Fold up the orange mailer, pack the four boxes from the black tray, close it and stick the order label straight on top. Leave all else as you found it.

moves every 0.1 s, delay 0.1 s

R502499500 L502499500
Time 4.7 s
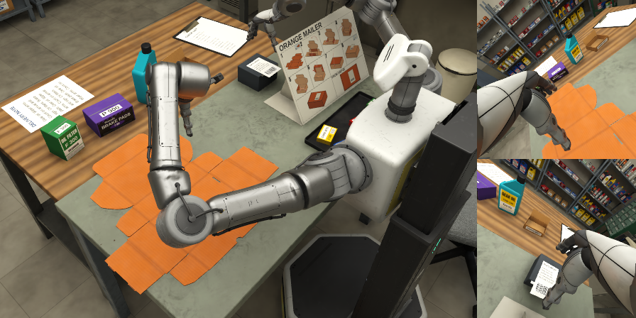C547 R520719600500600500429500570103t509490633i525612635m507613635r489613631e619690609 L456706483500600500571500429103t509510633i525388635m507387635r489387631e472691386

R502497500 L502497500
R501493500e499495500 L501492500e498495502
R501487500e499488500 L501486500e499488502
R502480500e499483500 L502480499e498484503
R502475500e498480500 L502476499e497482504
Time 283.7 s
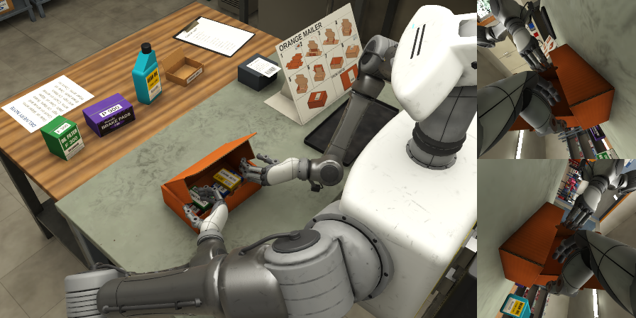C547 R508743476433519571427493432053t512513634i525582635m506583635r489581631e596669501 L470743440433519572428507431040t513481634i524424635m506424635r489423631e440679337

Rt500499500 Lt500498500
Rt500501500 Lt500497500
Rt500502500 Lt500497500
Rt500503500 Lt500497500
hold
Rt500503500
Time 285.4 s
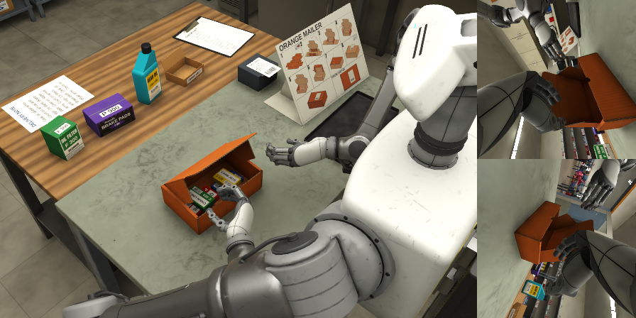C547 R530734485444537574420497440059t512513634i525588635m506589635r489589631e618651505 L486726425430528566441528425035t514475634i525423635m506423635r489423631e442684326

R497496524488506489500 L511484508507492486500
R494497525487506490500 L511484508507492486500
R490498525486505491500 L511484509508492485500
R486500523485504492500 L511485509507492485500e516518511
R483502521484504493500 L510485510507492486500e517517514
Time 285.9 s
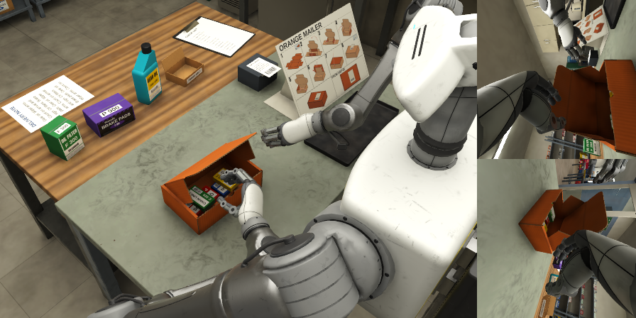C547 R528734499462564567413501450059t512513634i525588635m506589635r489589631e620637506 L492718430430540560464553423035t514475634i525423635m506423635r489423631e449695329

R480503519484504494500 L510484511507492486500e519517515
R480504517484504495500 L511484513507492485500e521518517
R480504515483504496500 L512484515508492486500e523518519
R481505513483504497500 L512484518508492486500e525517522
R483506513483504498500 L513484521507492485500e527515525
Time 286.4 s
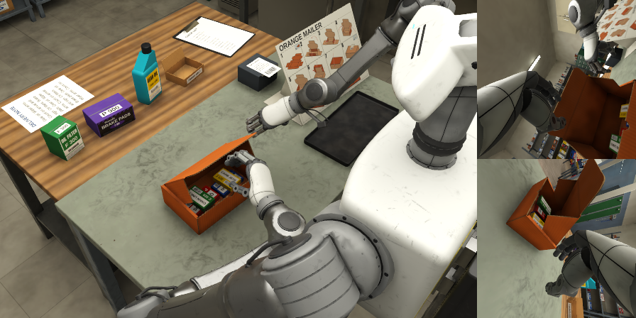C547 R518738509475585546410497457059t512513634i525588635m506589635r489589631e616637507 L498710438434552555493569428035t514475634i525423635m506423635r489423631e460705338

R484507512483504499500 L513484524507492486500e529513528
R485508511484505500500 L513484526507492486500e531511530
R485509509484505501500 L513484527507492485500e532509531
R485510507484505502500 L513484527507492485500e533507531
R486511506484505503500 L513484527507492486500e533505531
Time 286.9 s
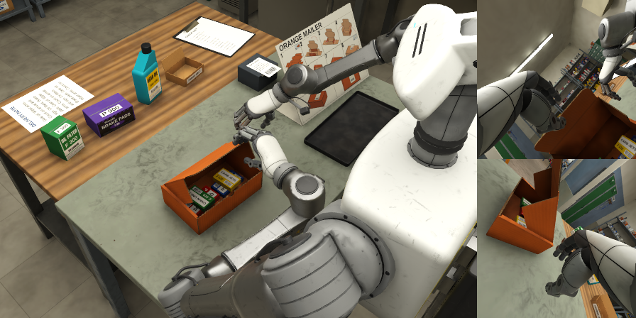C547 R509743515480596518406487467059t512513634i525588635m506589635r489589631e616656504 L505702452442563553525575438035t514475634i525423635m506423635r489423631e477712354

R487511506484505503500 L513484527508492486500e533502530
R487511506484505504500 L510488520506495490500
R487512505484506505500 L504494507503498496500
R487513502485506505500
R484514498486506505500
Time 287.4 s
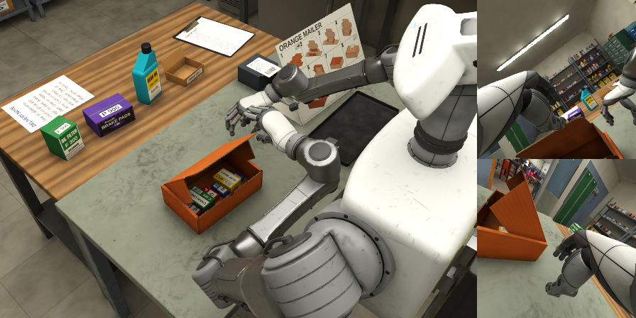C547 R502750518474596488405472483059t512513634i525588635m506589635r489589631e609674499 L511696464450568553547573450035t514475634i525423635m506423635r489423631e491713366

R480515487489505504500 L500499498500500500500
R475515472
R479510473499501500500
R490503486
hold
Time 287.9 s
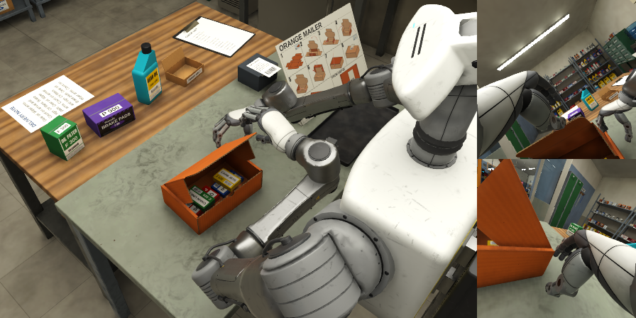C547 R490758509468591474406466495059t512513634i525588635m506589635r489589631e600685493 L510696464450568553547573450035t514475634i525423635m506423635r489423631e491713366

hold
hold
hold
hold
R501498498 L499499498
hold
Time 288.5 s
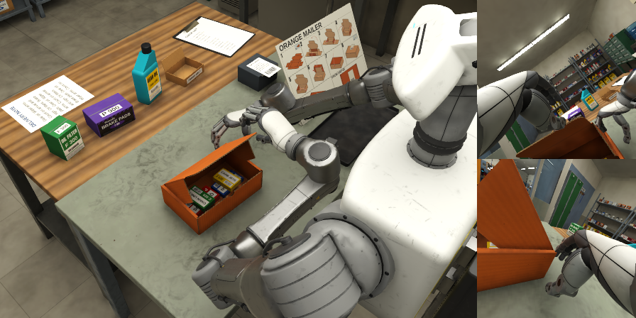C547 R490758508468591474406466495059t512513634i525588635m506589635r489589631e600685493 L510696464450568553547573450035t514475634i525423635m506423635r489423631e491713366

hold
L500501498i500499500r500501500
L499510497502501502500t500497500i500502500m500503500r500503500
L498519497505501504500t500496499i500501500m500501499
L495522501504501504500t501484496i500508498m500505498
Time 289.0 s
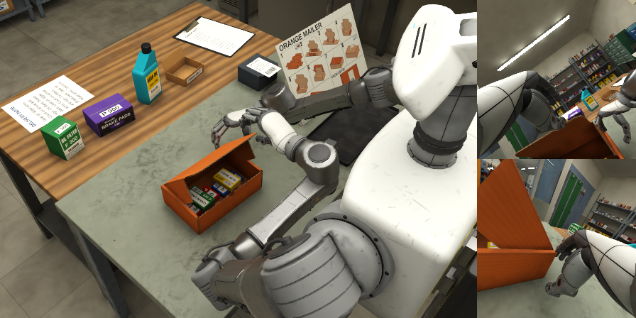C547 R490758508468591474406466495059t512513634i525588635m506589635r489589631e600685493 L510698464449567554546574451034t514474634i525423635m506424635r489424631e490714365

L492521506502501502500t500499500i500501500m500501500e491499495
L490519509t499498500i500501500e492497498
L490516510t500490497i499506499m500503499
L494509505t499504501i500498501m500499500
L498502500i501497501m500499501
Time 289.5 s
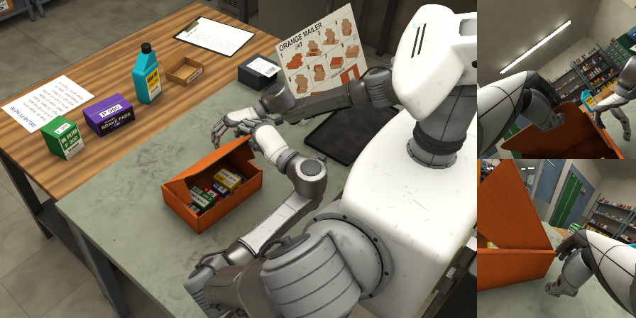C547 R490758508468591474406466495059t512513634i525588635m506589635r489589631e600685493 L505709468447563557542578453020t516465632i524429634m506427634r489426631e487714361

Li501496501
hold
Lt500499500i500501500m500502500r500502500
R503500496 Lt501495500i500504500m500505500r500505500
R505500492500501500500 L501498498i500504500m500505500r500505500
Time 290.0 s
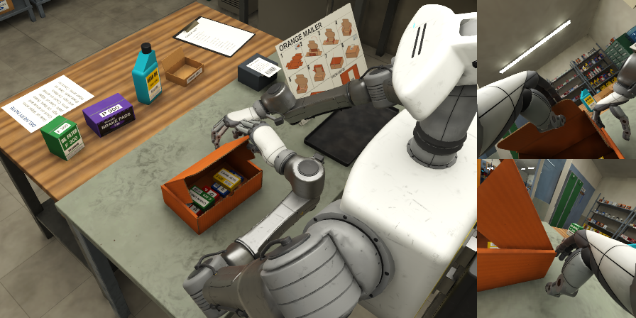C547 R490758508468591474406466495059t512513634i525588635m506589635r489589631e600685493 L505710468448563557542578453027t515471634i525427635m506427635r489427631e487714361

R507501491 L501498498i500504500m500505500r500505500
R506500491 Lt500497500i500504500m500505500r500505500
R504500494 Lt500497500i500504500m500505500r500505500
R502500497500501500500 L500499498t500497500i500505500m500505500r500505500
Lt501497500i500505500m500505500r500505500
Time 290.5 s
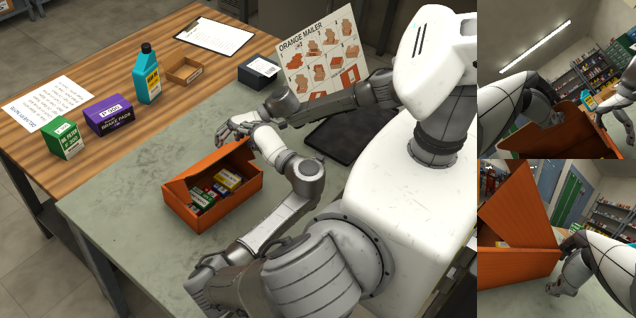C547 R493759505468591475406466496060t512513634i525589635m506589635r489589631e604685493 L505710468448563557542578453013t516465634i525434635m506436636r489435631e487714361

Lt501497500i500505500m500505500r500505500
R500498499 Lt501497500i500505500m500506500r500506500
Lt501497501i500505500m500505500r500505500
Lt501497501i500505500
Ri501499501 L500498499501500501500i500504500m500501499
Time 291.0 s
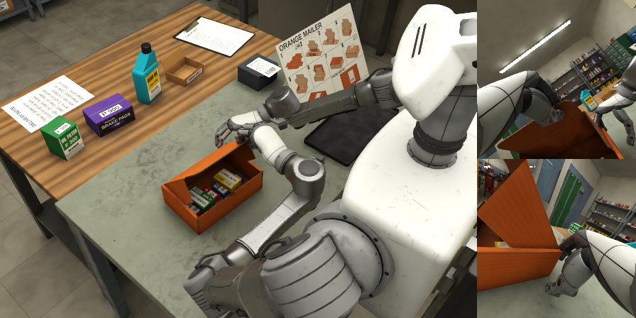C547 R493759505468591475406466496060t512513634i525589635m506589635r489589631e605686493 L505710468448563557542578453002t517461635i525442636m506443636r489443632e487714361

L496494504503500502500t502484494i498508497m500506497r500503498
L491490509504500504500t504468484i496516492m499510495r500506497
Ri500498500 L490489510506500505500t506457474i495522487m499514492r500507497
L492492508508500506500t506459475
L496497503510500508500t505459476i496523487m501515492e492494504
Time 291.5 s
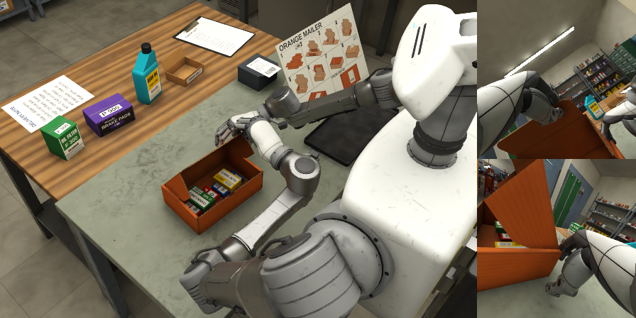C547 R493759505468591475406466496059t512513634i525589636m506589635r489589631e605686493 L502706472444555561537583459000t517457634i524444635m504444635r488443632e485712363

L499502499512500510500t505459477r501508496e493495503
L501504498513500511500t505459477m503515492r501509496
R500499498i500499499 L501506497512500510500t505459477
L504510494512500509500t505459477
L507515491510500508500t504460477
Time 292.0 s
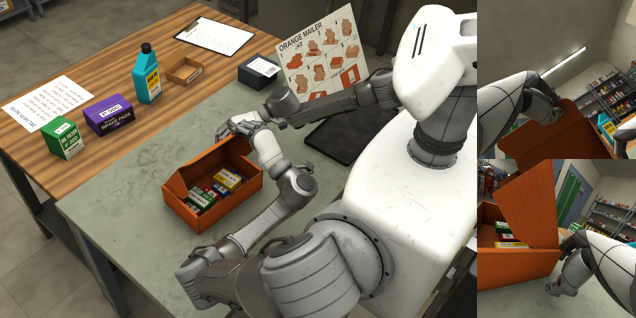C547 R493759505468591475406466497060t512513634i525589635m506589635r489589631e605686493 L502707472436530570520595477000t517457633i524444635m505444636r489443632e482710364

Ri500498500 L507519490506500505500t504460477
L506519491t504460477
Ri501497500 L502514495t504461478m500516491
Lt503461478r500510495
Ri502496500 Lt503461478
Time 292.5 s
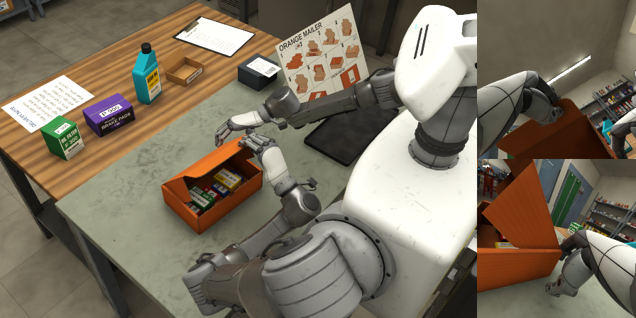C547 R493759505468591475406466497060t512513634i524591635m506589635r489589631e604686493 L506713468434520573513598484000t518456633i524443635m507444636r489443632e486713363

Ri502495500 Lt503461478
L497504501t503464480i496522489m497514492r500509496
Ri502495500 L499512499t501471486i497517492m497512494r500508496
Ri502494500 L500521497t500477490i498514494m497510495r500507497
L500525497t502479491i498513494m498510495r500505498e509504500
Ri503493500 L498525500t502482493i497512495m498509496r500504498e508503502
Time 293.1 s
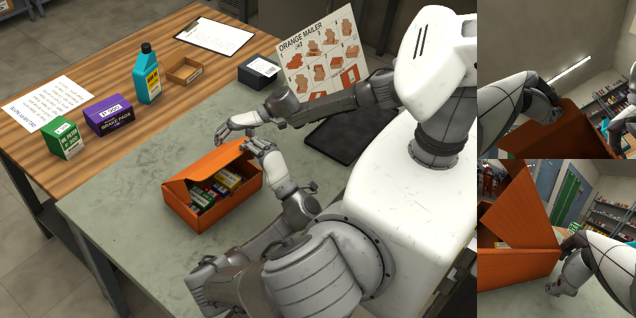C547 R493759506468591475406466497061t512513634i523591635m506589635r489589631e604686493 L507717466434520573513598485000t518456633i526443635m508443636r489442632e487714362

Ri504492500 L495518502t501485494i496512495
Lt501486495i497511496m499509496r500504499
Ri503492500 Lt501485495i498509497r500502499
R502499496501498501500i502491500 L497502501t501485495i498508497m500508497
Lt502485495m499507497r500501500
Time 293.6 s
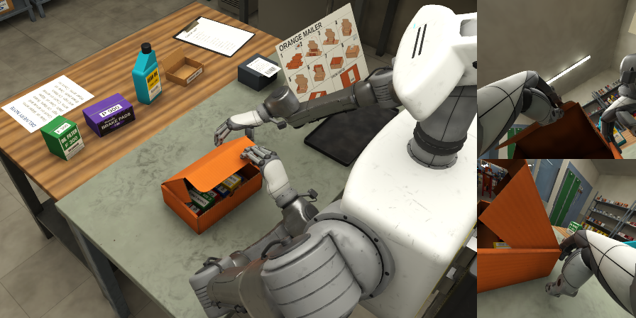C547 R492759506468591475406466498060t512513634i525590635m506589635r489589631e604685493 L507723466434520573513598485000t517458634i525443635m507443636r489443631e489715362

Lt502485495i498507497r500501500
R502499496 Lt502485495
Lt501489496i499505498m500505498
Ri502491499 L495504502499500498500t500496499i500502500m500502500r500501500
L494508503498500497500t500501500i501500500m501500500r500499500
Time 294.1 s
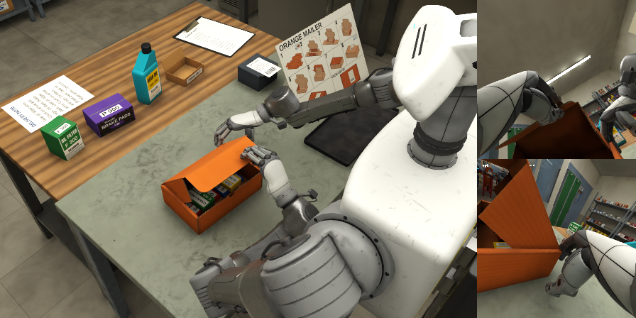C547 R492758506468591475406466497060t512513634i525589636m506589635r489589631e604685493 L507723466434520573513598485000t517458634i524443635m507442637r489443632e490715362

L495510503497499497500i500499500m500500499
L497511502496499497500t500499499m500501499r500499500
L498512501495500496500i499500499m499501499r500498500
L498513500495500496500t501498499i499498499m499501499r500497500
Ri501492500 L498513500495500495500t500499498i499494499m499498498r500490500
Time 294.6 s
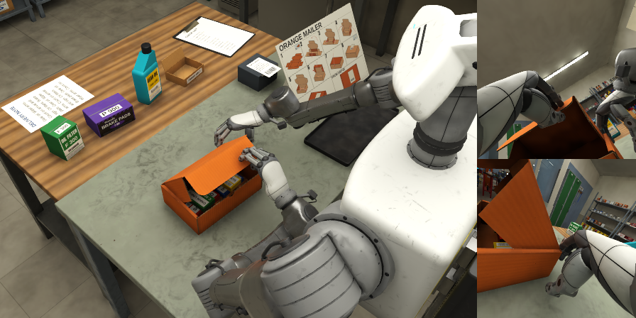C547 R492759506468591475406466497059t512513634i525589635m506589635r489589631e604685493 L507727467435526572517597481013t516466635i525439636m507435637r489441632e491716361

L498513500494500495500t500502498i500491499m499495498r500489499
L498512499494500495500t499506498i500487499m500494497r500489500
L499512498495500495500t499510498i500485499m500492497r500491500
L500512497495500495500t498512499i500488500m500490498r500490500
L500511497494500495500t498510501i500492501m500488500r500490500
